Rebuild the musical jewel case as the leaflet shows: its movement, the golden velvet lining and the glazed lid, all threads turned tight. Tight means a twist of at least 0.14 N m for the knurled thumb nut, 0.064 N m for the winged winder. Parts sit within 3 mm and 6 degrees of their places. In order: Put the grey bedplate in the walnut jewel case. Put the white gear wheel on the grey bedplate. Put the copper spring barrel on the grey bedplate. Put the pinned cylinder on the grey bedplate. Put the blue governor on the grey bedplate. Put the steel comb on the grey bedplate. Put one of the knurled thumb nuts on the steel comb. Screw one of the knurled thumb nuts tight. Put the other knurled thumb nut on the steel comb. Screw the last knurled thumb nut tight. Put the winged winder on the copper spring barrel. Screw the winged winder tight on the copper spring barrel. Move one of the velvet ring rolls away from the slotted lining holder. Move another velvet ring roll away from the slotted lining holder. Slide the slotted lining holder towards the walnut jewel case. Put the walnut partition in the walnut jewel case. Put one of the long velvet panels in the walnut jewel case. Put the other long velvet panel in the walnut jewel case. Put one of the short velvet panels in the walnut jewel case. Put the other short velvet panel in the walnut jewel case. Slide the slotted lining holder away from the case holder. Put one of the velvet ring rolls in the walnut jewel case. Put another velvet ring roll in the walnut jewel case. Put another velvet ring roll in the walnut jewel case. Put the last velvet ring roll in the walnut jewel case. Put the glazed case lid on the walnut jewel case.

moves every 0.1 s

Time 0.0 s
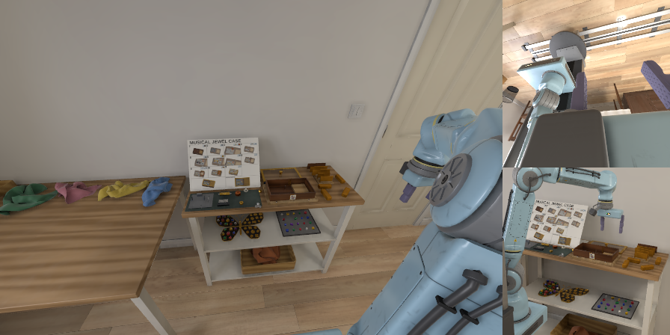C531 R612582344500600500599501510072e561524280

hold
R500498500
R500492500e500492500
R500483500e500483500
R500477500e500478500
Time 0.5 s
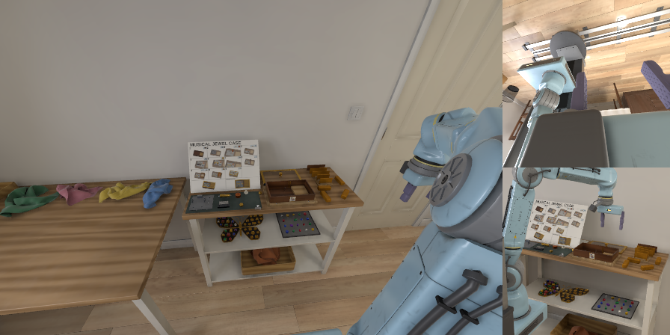C531 R612581344500600500599500510072e561525280

R500474500e500479500
R500476500e500480500
R500480500e500480500
R500481500e500479500
R500480500e500479500
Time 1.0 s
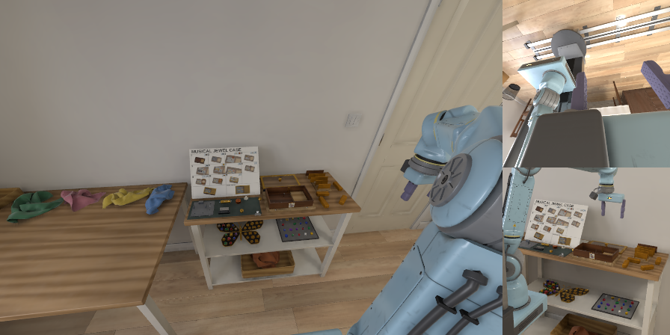C531 R612580344500600500599500510072e561525280

R500480500e500480500
R500482500e500480500
R500488500e500481500
hold
hold
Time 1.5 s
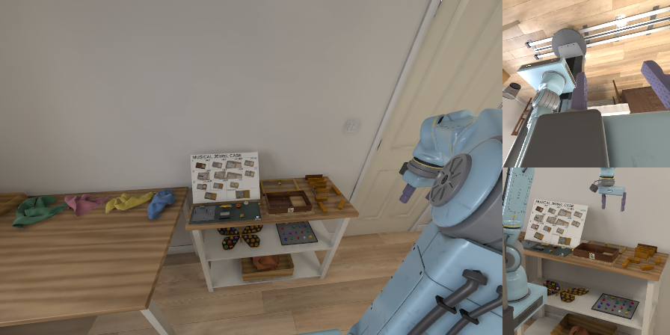C531 R612582344500600500599501510072e561524280

hold
hold
hold
B500502500
B500511500
B500526500
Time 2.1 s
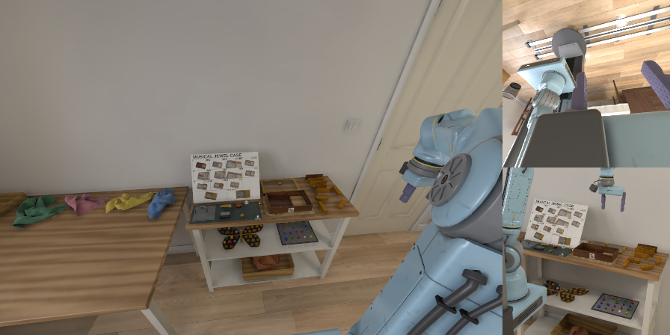C531 R612582344499600500599501510072e561524280

B500541500
B500549500
B500548501
B500540501
B500526500
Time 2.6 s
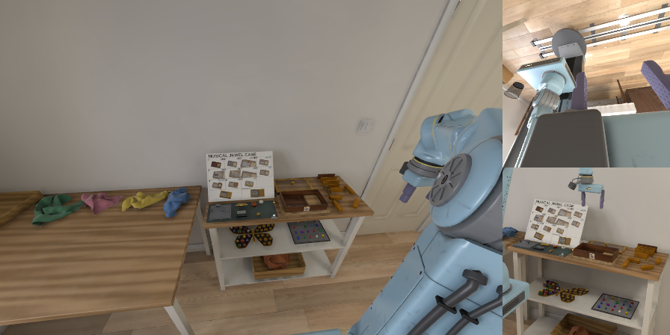C531 R612582344500600500599500510072e562523280

B500511500
hold
hold
hold
hold
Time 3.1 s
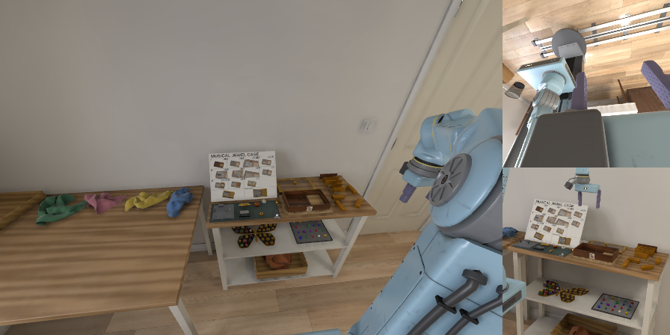C531 R612582344500600500599500510072e561523280

hold
R490506506500500500460
R478513513501500500460
R465519521502500500460
R457523526502500500460
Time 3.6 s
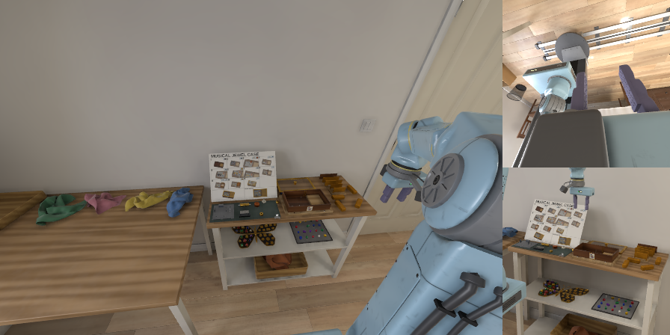C531 R601588350500600502599500510037e559523280

R452527529502500500469
R451528530
R450528530502500501500
R450528531503500501500
R450528530503500500500
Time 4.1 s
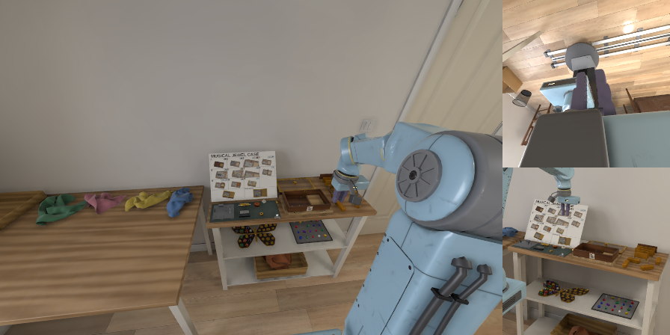C531 R574603366499600505599500510013e558524287

R450528530502500500500
R450528531502500500500
R451528531502500500500
R450528530503500501500
R450527530503500501500
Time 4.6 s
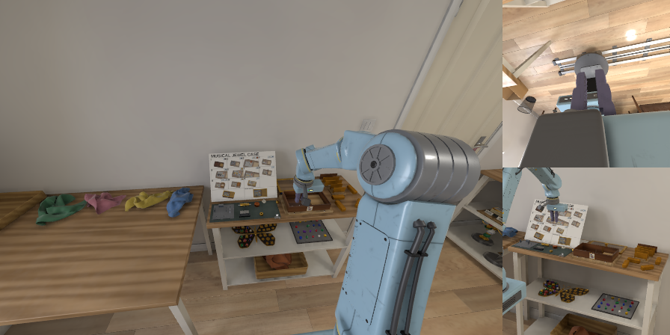C531 R547619383499600509599500510013e557529304

R450527530
R449528531502500500500
R451528531503500500500
R451528530503500500500e482524538
R450528530502500501500
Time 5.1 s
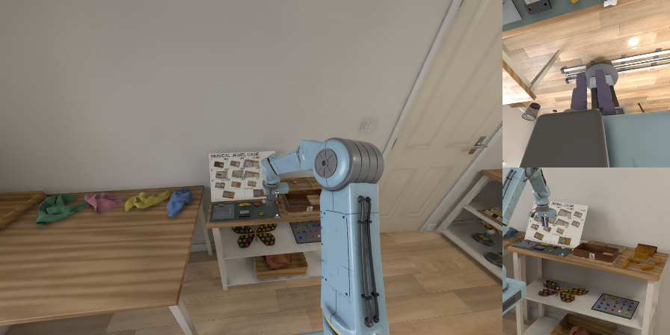C531 R519634399499599512599500511013e549541325

R451527530502500501500
R451527531503500500500
R450528531503500500500
R450528531503500500500
R451528531
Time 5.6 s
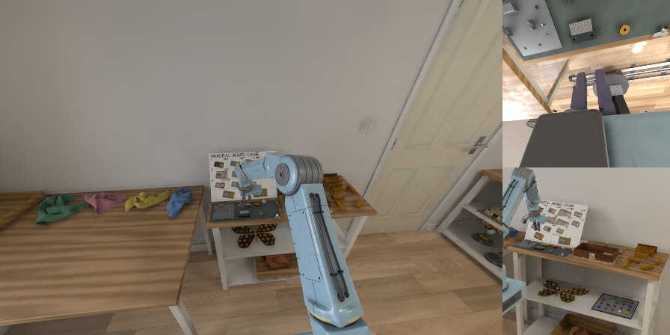C531 R492649415499599516599500511013e531558343

R451528531502500501500
R452528531503500501500
R455525529
R459522526502500500500
R469517520502500500500
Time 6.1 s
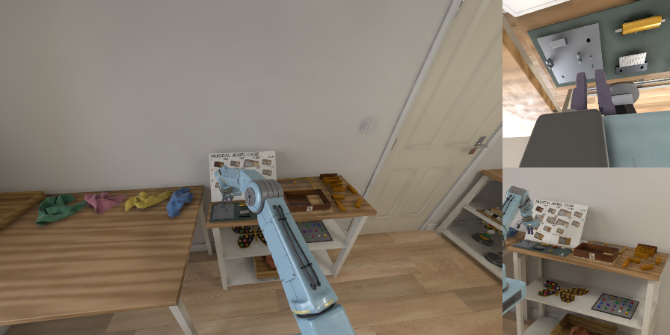C531 R467663429498598519599500511013e511585353

R480511513
R491505507
R498502503
hold
hold
hold
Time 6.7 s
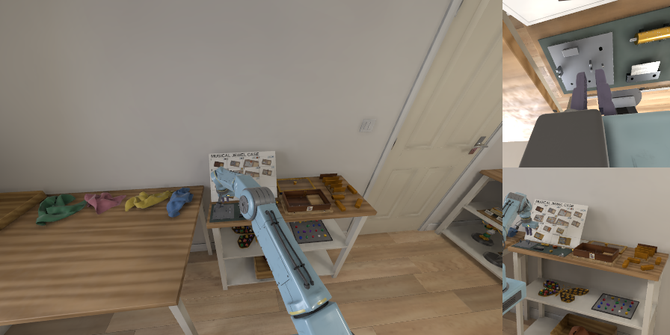C531 R463666432498598520599500511013e506594355

hold
hold
R500508496
R500517493501501500500
R500524495
R500527498
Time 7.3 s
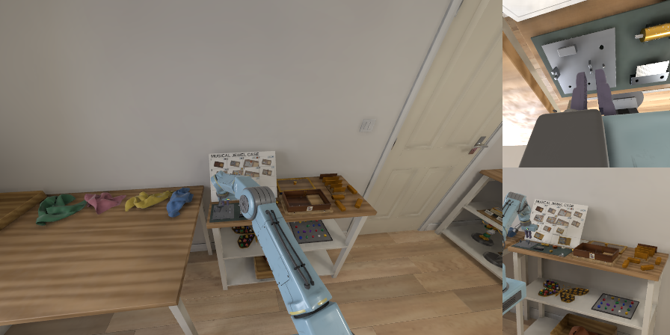C531 R463671430498598521599500510013e506594355

R500526500
R500520500
R502511500
R503504500
R503500500
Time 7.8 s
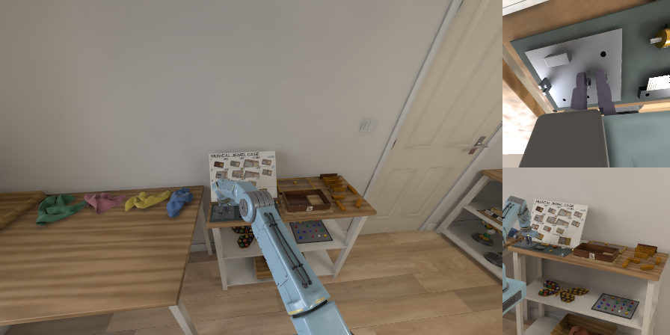C531 R464680430498598521599500510013e506599356

hold
hold
R500499501500500500487
hold
R500500500
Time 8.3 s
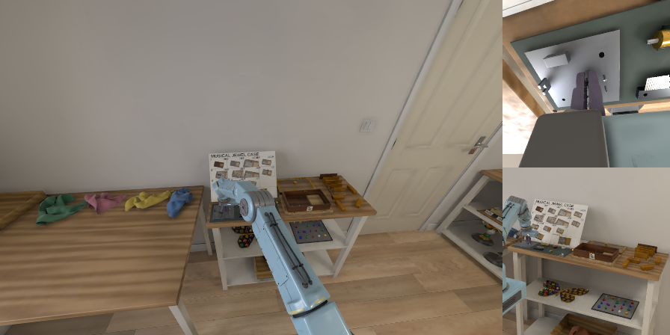C531 R464680430498598521599500510004e506598356

hold
hold
hold
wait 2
R503489500
R509478501
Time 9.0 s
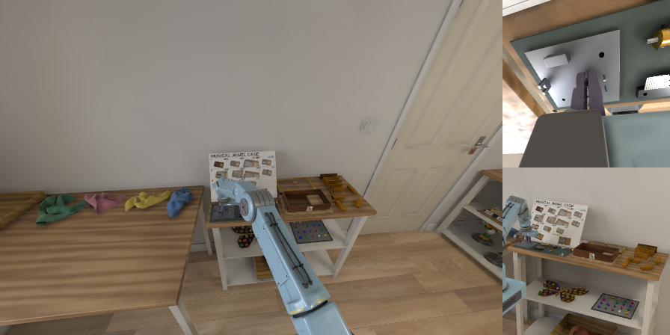C531 R465679430498598521599500510004e507597356

R525474504
R542481506e533476504
R556486509
R563490509
R564492510
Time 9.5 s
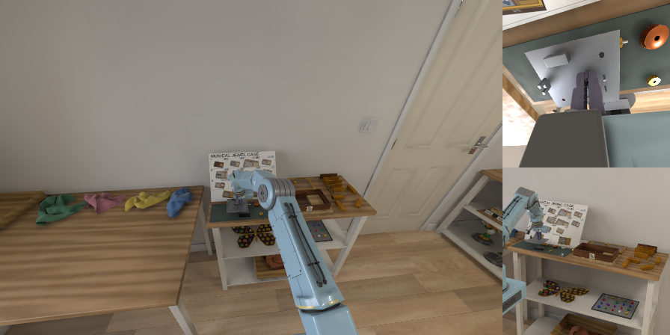C531 R484670433498598521599500510004e523585357

R565493510
R565493510
R565493510
R565493510
R565494509
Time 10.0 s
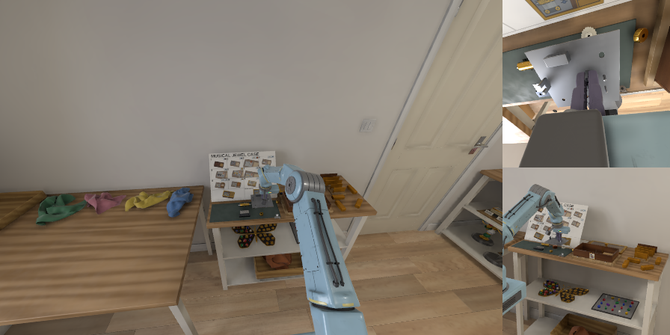C531 R523666440498598521599500510004e545580358

R564493509500499500500
R565493510
R564494510e537511500
R563494510
R560496509
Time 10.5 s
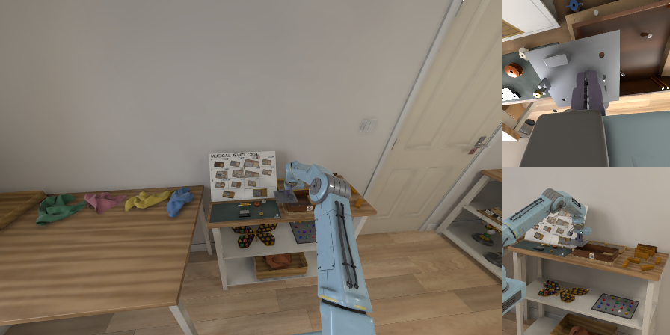C531 R555663444498598521599500511004e565585357

R550500507
R534506505
R518510503
R505508501
R502503500
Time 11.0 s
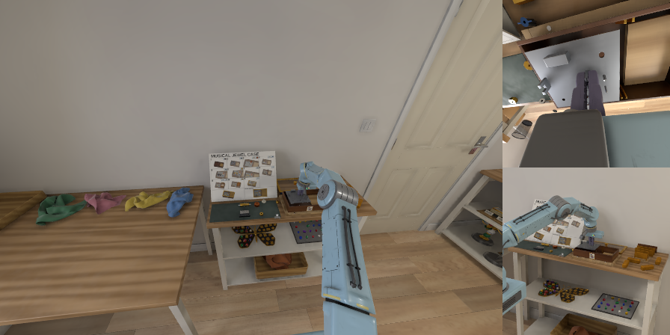C531 R574665447497598521599500511004e572592358

hold
R500500500499500500500
hold
hold
hold
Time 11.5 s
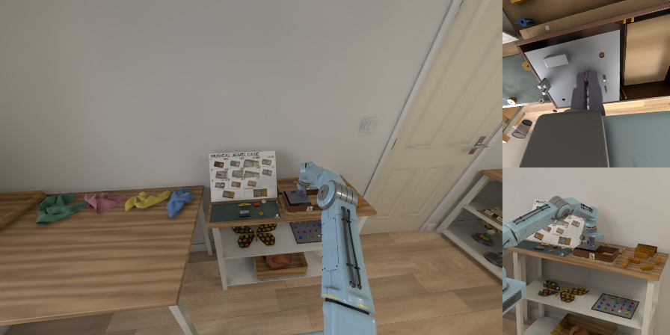C531 R574666448498598520599500511004e572592359

R499505499
R499511499501501500500
R499513499
R500511499
R500506499
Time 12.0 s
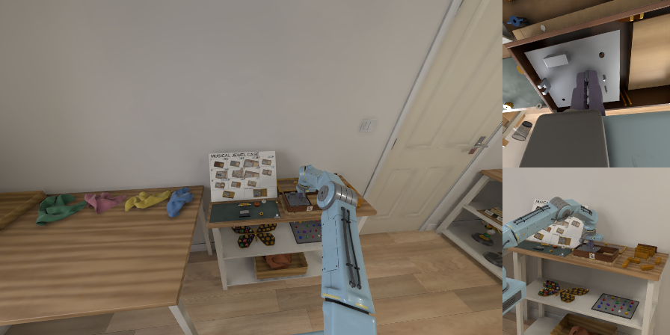C531 R574670447498598521599500510004e572594359

hold
hold
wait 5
R500500500
R500501500
R500503500
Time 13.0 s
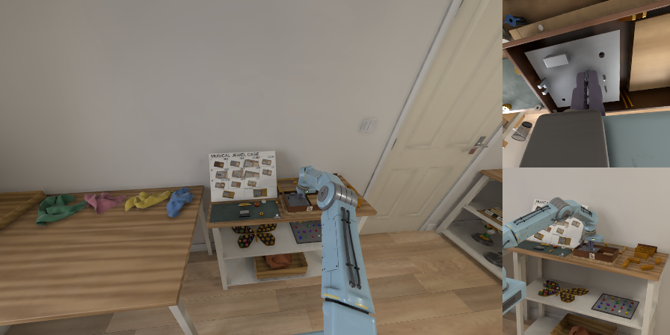C531 R574671447498598521599500510004e572594359

R500505500
R500505500
R500505500
R500505500
R500505500
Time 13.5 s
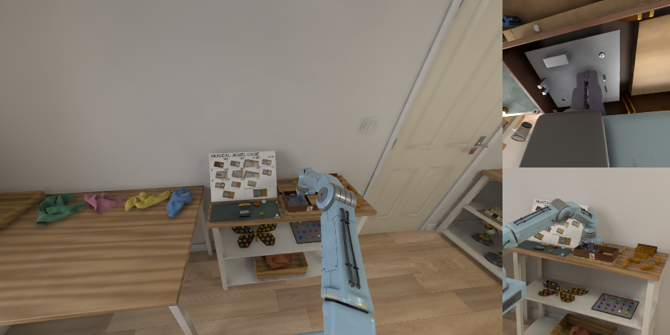C531 R574674447498598521599500510004e572595360

R500505500
R500505500
R500505500
R500504500
R500504499
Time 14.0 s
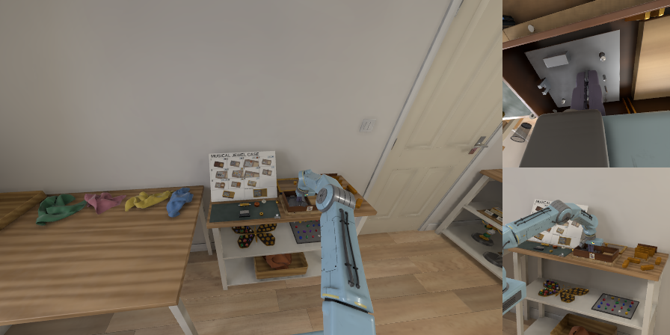C531 R574677447498598521599500510004e572597360

R500505499
R500505500
R500504500
hold
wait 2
R499501500500500500510
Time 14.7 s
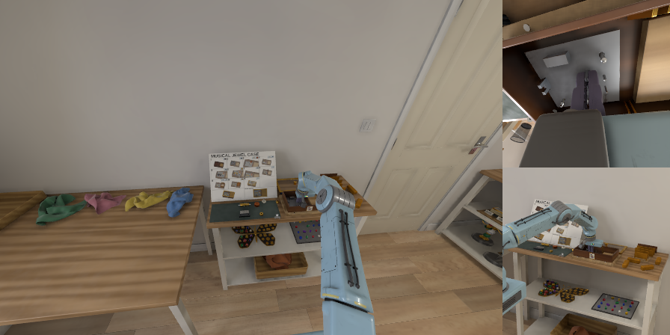C531 R574679447498598521599500510004e573598360

R498501500500500500506
hold
hold
hold
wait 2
R500488500
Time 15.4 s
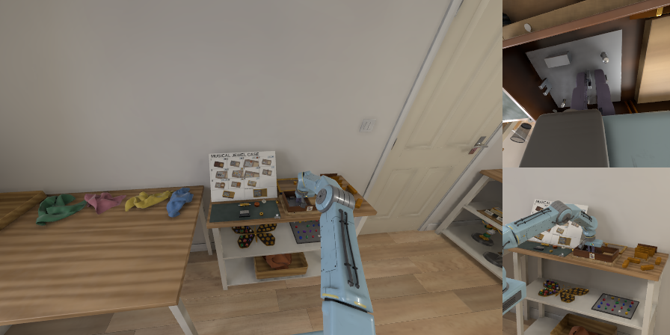C531 R573679447498598521599500510012e572598360

R498475500
R490468500
R480471501
R466479503
R456489503500500500507
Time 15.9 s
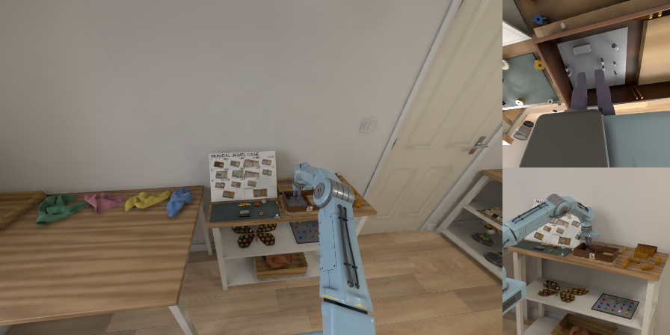C531 R565665447498598521599500510012e567589359

R450496503e475497504
R449499502
R450500502
R449499503
R449501503499500500500
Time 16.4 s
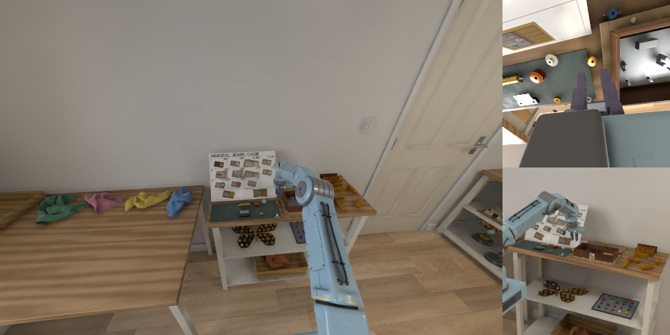C531 R541664448498598521599500510019e552589361

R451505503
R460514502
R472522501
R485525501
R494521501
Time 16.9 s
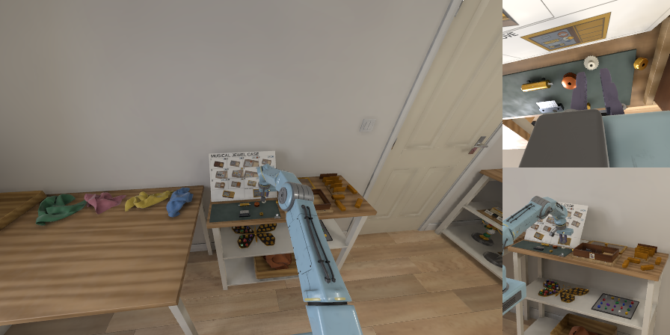C531 R519672449498598520599500510019e539597363

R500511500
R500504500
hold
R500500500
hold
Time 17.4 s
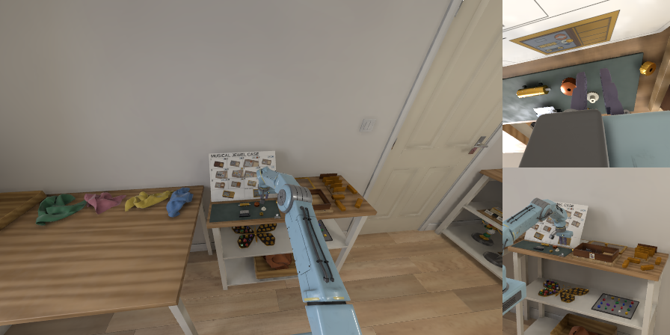C531 R519675449498598520599500510019e539599364

hold
hold
hold
R499500490500499500500
R499500480
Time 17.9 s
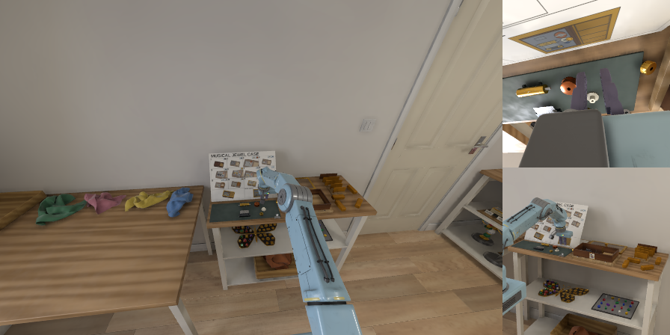C531 R519675449498598520599500510019e540597363

R498498471
R498499468500499500500e510466488
R498500472
R499500481
R499500490
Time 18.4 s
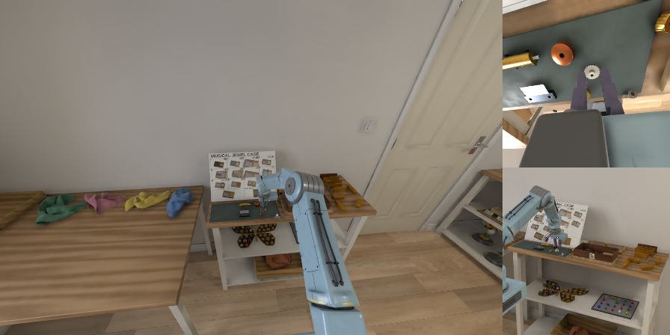C531 R518675434498598521599500512019e543582358

hold
hold
hold
hold
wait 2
R499506499
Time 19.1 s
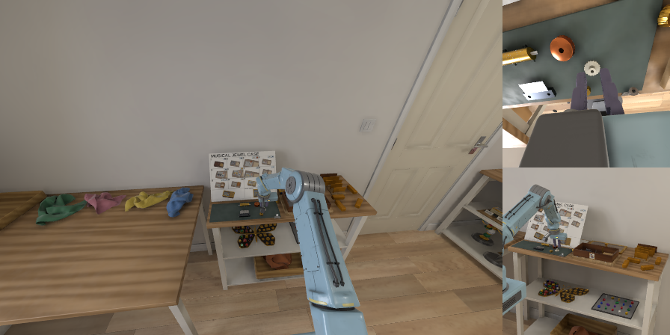C531 R518675433498598520599500512019e543581358

R499512498
R499513499
R500510500
R502505500
R503502500
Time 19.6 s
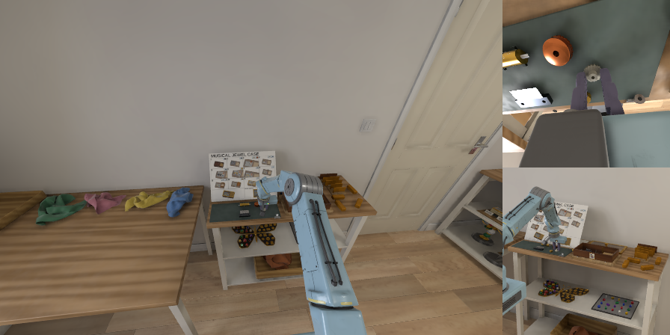C531 R518680433498598520599500512019e543583359

hold
hold
R500500500500500500487
hold
hold
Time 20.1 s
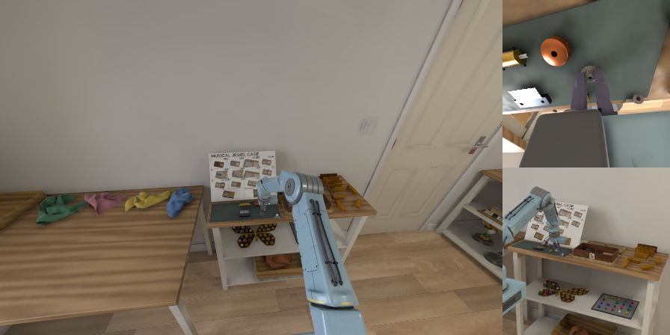C531 R518680433498598520599500512011e543583359

hold
hold
hold
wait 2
R500488500
R502475500
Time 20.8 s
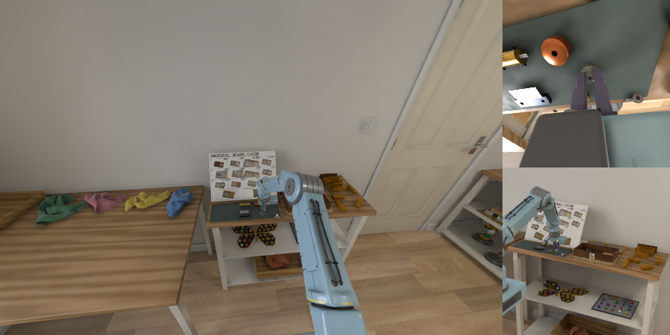C531 R518679432498598520599500512010e543582358

R507467501500498500500
R514468502500495500500
R527475505499490500500
R540485507499486500500
R547494510499483500500
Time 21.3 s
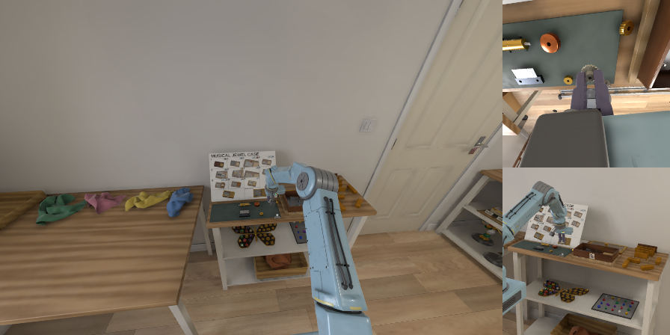C531 R527665434496598519597500523011e553576356

R547497509500482500500
R547499509500483500500
R548500509500483500500
R548500510500483500500
R548499509500483500500
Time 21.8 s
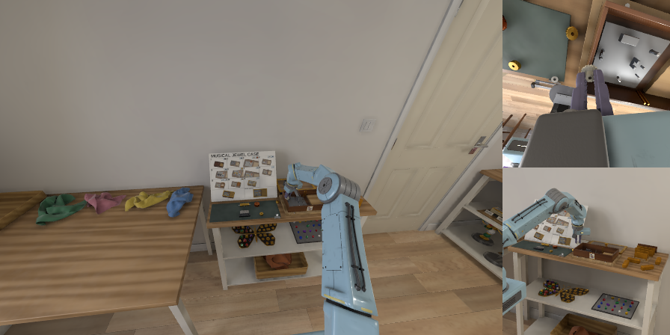C531 R555664440489598516584500555011e571584356

R548500509501482500500
R547502509501483500500
R539511508501486500500
R530519506501489500500
R518522504501493500500
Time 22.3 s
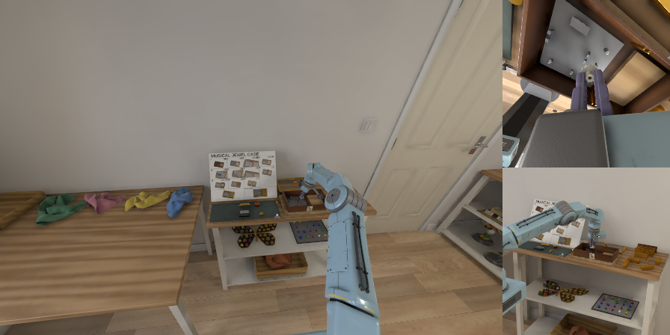C531 R576666444485598514566500575010e580598358

R507520502500497500500
R501511501500499500500
R500504500
hold
hold
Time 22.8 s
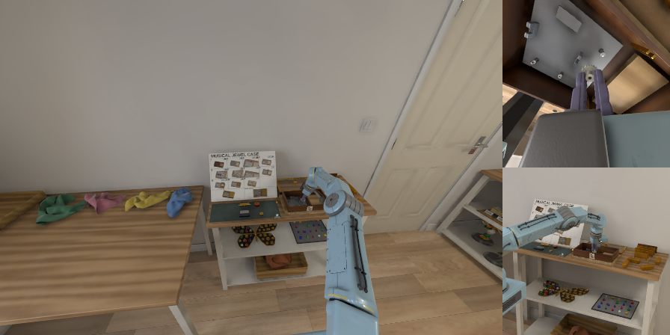C531 R579673445484598513563500578010e581603359

hold
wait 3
R499501501
R498502501499500500500
R499504500
R500505500
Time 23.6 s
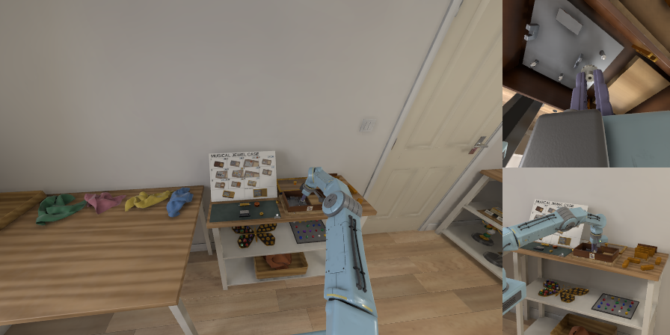C531 R579674445484598513563500578010e580604359

R500506500
R499505500
R499505500
R500505500
R500505500
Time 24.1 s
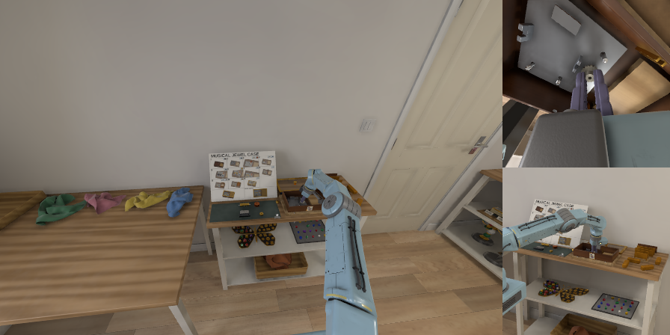C531 R579677445484598513563501578010e580606360

R500505500
R500505500
R500504500
hold
hold
R499502499500500500510
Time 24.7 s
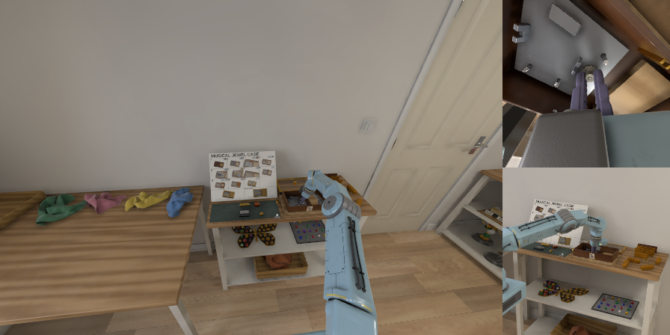C531 R579678445484598513563500578010e580607360

R499502499500500500506
hold
hold
hold
hold
R499488499500500500521e504493498
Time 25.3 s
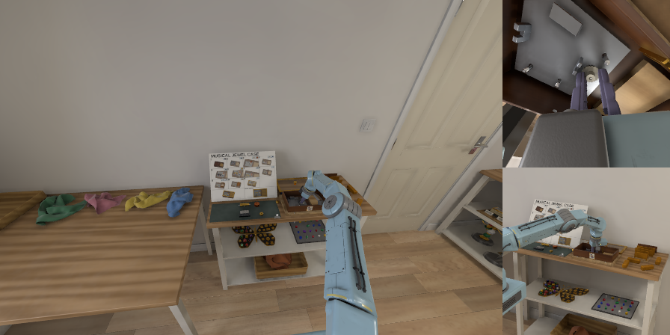C531 R579679445484598513563500578017e580606360

R496475499
R486469499500502500500
R473474498500503501500
R459483497501504501500
R451492496501505501500
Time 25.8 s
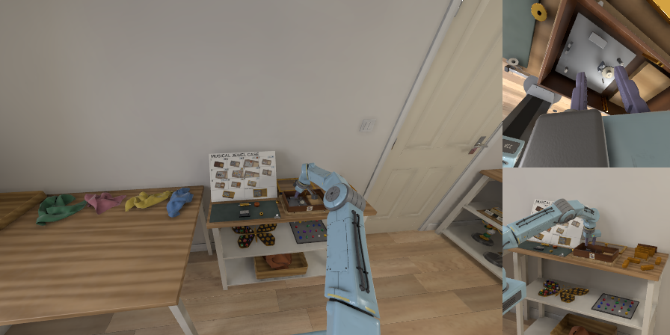C531 R565666444483598515567500575038e578595358

R446498496501505501500
R447499496501505501500
R448499495501505501500
R446499496501505501500
R446499496501505501500
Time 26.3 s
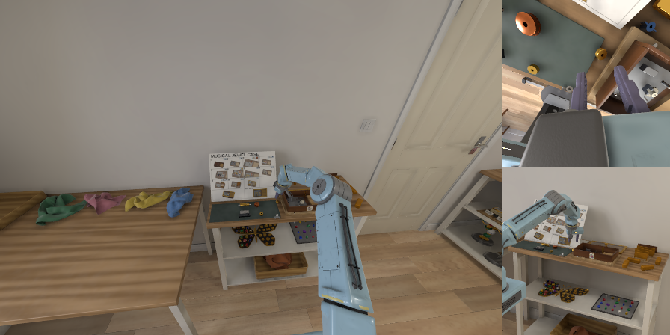C531 R536665441483597518574500568038e565586358

R448500496501505501500e474494502
R447501495501506501500e472496503
R448502496501505501500
R454509496501504501500
R464517497501504501500
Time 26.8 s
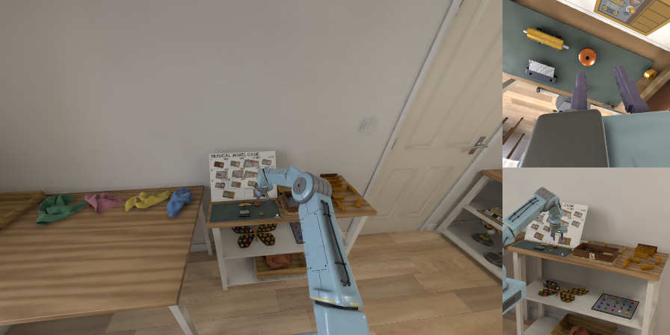C531 R510668438484596521580500561038e550584359

R479522498
R491521499
R499514500
hold
hold
